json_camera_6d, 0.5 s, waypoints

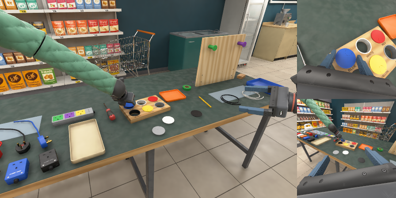R 366 -3 614, -80 -11 59, 52 -64 57, 110. L -119 22 964, 16 34 93, 97 12 -21, 64. Camera 551, 0 -87 -50
{"right": {"position": [0.366, -0.003, 0.614], "rotation": [-0.317, -0.761, -0.566, 0.516, -0.639, 0.570], "gripper": 0.110}, "left": {"position": [-0.119, 0.022, 0.964], "rotation": [0.185, -0.933, 0.309, 0.970, 0.122, -0.212], "gripper": 0.064}}

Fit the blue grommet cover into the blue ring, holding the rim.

{"right": {"position": [0.366, -0.003, 0.614], "rotation": [-0.316, -0.761, -0.566, 0.515, -0.639, 0.571], "gripper": 0.110}, "left": {"position": [-0.119, 0.028, 0.967], "rotation": [0.168, -0.966, 0.198, 0.970, 0.126, -0.207], "gripper": 0.056}}
